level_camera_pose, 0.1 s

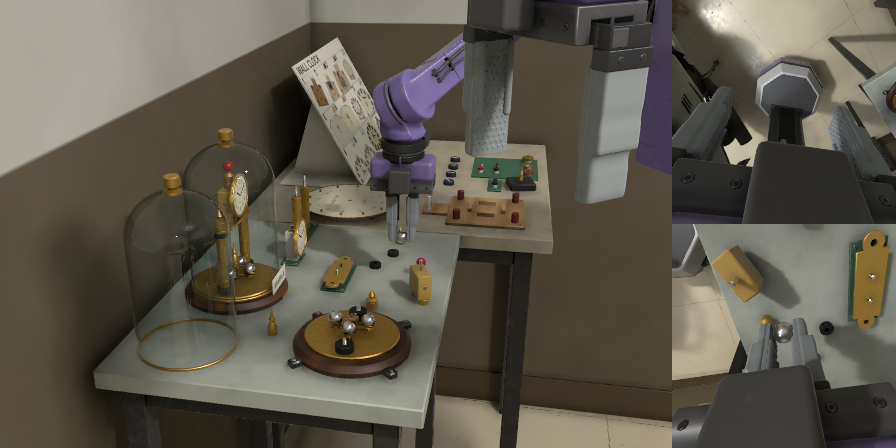R 96 460 1110, 0 100 0, -97 0 23, 18. L 121 136 447, 0 100 0, -44 0 90, 94. Base. Camera 551, -1 37 93, 100 2 0
R524615528500600500403500523018 L530534362500600500456500590094 B500500500

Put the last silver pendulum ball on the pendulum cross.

R516614511500600500403500522000
